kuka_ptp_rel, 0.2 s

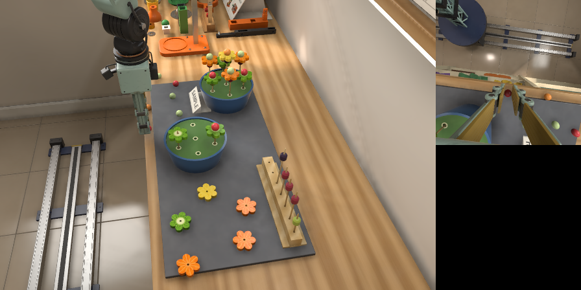R joints -51 44 115 0 21 51, 465 544 852, 0 0 -100, 0 100 0, 21. Torso joints 153. Camera 534 -356 1648, 12 69 -71, 99 -17 1

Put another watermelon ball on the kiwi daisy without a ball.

PTP_REL {A1 0.23, A2 -3.83, A3 -0.34, A4 -0.01, A5 4.18, A6 -0.21}
GRIP(18.5)
